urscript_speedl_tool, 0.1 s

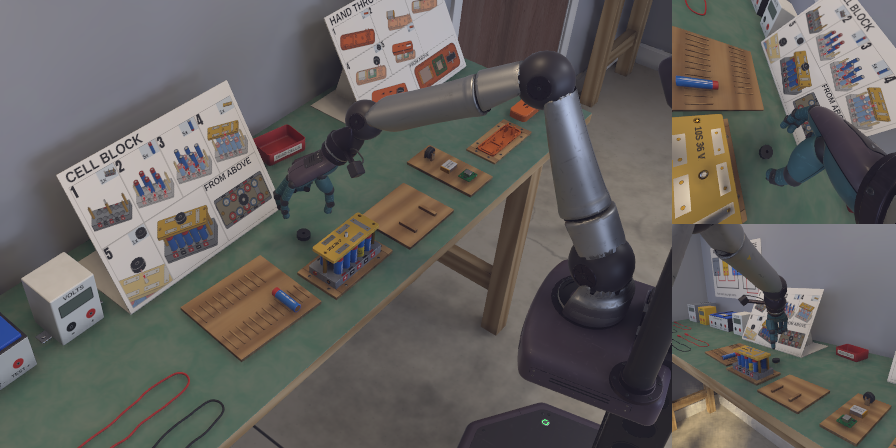R -39 1148 1298, 0 100 1, -100 0 -10, 70, tips 15 4 124, 24 89 126, 7 89 125, -10 40 66, -21 39 59. Base. Camera 1235, 1 68 74, 100 -2 0

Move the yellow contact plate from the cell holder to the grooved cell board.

speedl(in_tool([0.103, -0.139, -0.046, 0.01, 0.00, 1.28]), a=5)
rq_move(69)
set_thumb([0.000, 0.000, 0.000])
set_index([0.000, 0.000, 0.000])
set_middle([0.000, 0.000, 0.000])
set_ring([0.000, 0.000, 0.000])
set_little([0.000, 0.000, 0.000])
set_base([0.000, 0.000, 0.00])
